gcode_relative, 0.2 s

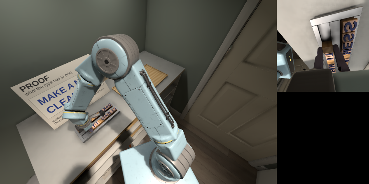R 328 335 52, -1 0 -100, 87 50 -1, 25. Head -18 49. Camera 14 160 645, 63 -21 -75, -31 -95 0

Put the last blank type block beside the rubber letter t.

G91 G1 X1.0 Y-2.2 Z-6.6 A0.0 B0.0 C0.0 S0.0
